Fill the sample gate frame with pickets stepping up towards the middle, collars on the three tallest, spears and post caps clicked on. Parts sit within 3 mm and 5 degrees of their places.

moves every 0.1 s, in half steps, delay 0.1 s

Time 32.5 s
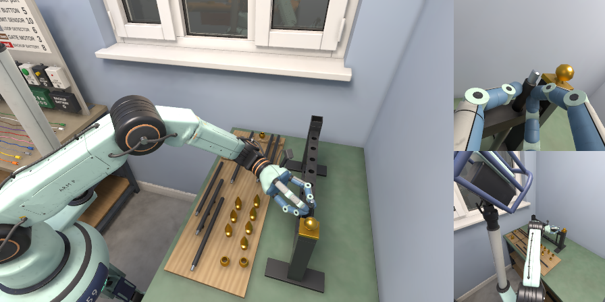C542 R541636343558506419419510443008t500481646i509506643m499506644e445578359

hold
R500498500t500511495i490494494m511491492
R501496502t500499500i499500500m501500500
R501494502t500498500i502501500m498501500
R500492500t500496500i503502500m496502500
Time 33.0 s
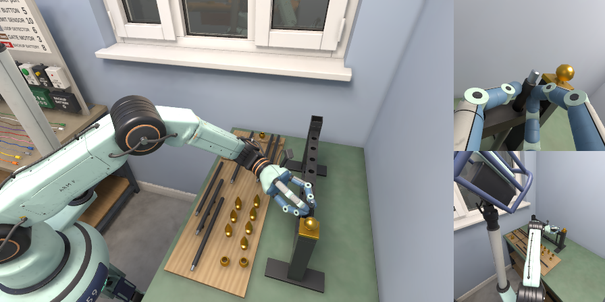C542 R541636343558506419419510443010t500480647i510506643m498507645e445578359

R502492499i501501500
R502492499
R500492500t500501500
R500492500t500503500
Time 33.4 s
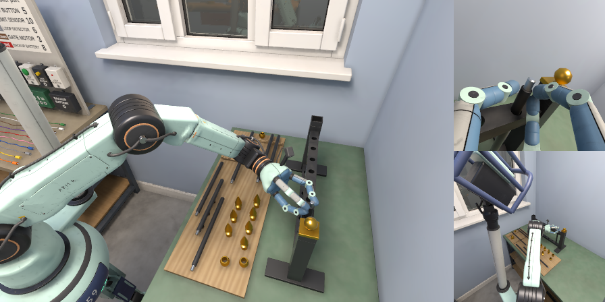C542 R541634343558506419419510443016t500476647i511507643m495509645e445577359

hold
R500498500
hold
Rm501499499
R498500501t500501499
R493498508
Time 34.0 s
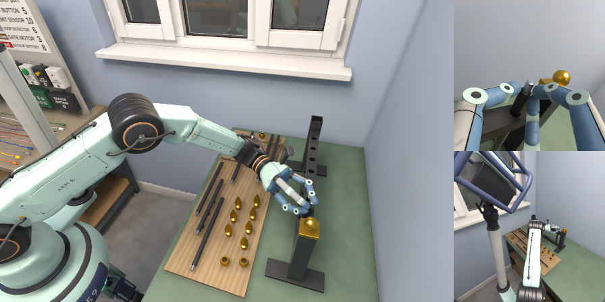C542 R541633343558506419419510443014t500479647i511507643m495509645e445576359

R488494519m500499499
R477488532501500502500i501500500m499500500
R465486543505500504500t500499501i504501502m490503502
R452492541516502512500i505502502m488503502
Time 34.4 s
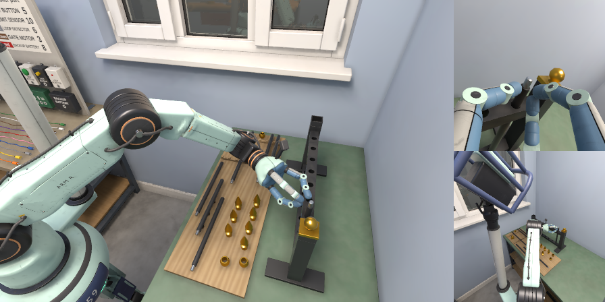C542 R537631349558507419419510443013t500480646i512507643m495508644e443575361

R439504530530504520500i505503503m489502502
R423524510545508530500i504502502
R409544490557512536500m497500501
R400556481565516537500
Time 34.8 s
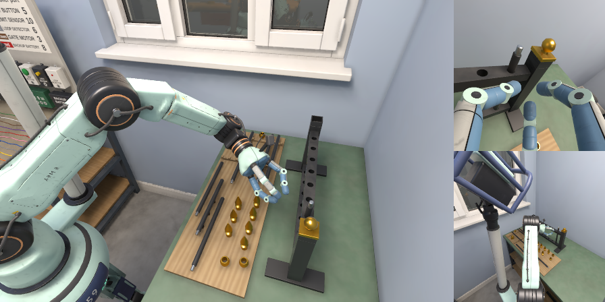C542 R522635353551537423415509448024t500479647i517510646m483511646e435562361

R397562476568520535500i501501500
R396564474568526530500m499500500
R395564473566532527500
R396564474566538522500
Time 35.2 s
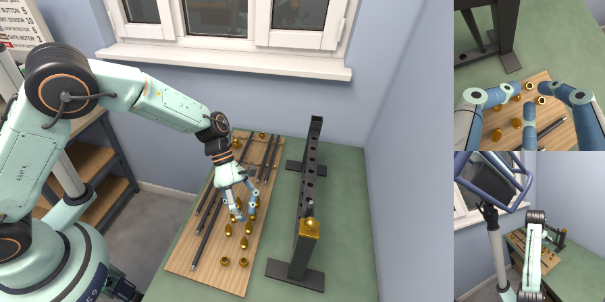C542 R499650349528579446406510467026t500479647i518511646m482510647e425546349

R394564475563544517500
R396564474558552513500
R400568474553556512500
R419568479542552506500
